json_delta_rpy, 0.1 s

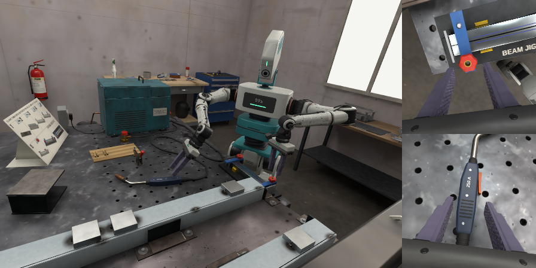R 709 -217 82, 42 -39 -82, -68 -73 0, 55. L 448 231 134, 0 1 -100, -55 -84 0, 50. Base. Camera 1529 366 719, -81 -44 -39, -51 85 10

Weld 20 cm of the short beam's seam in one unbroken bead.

{"right": {"position": {"x": 1.7, "y": -1.0, "z": -11.8}, "grip": 0.53}}
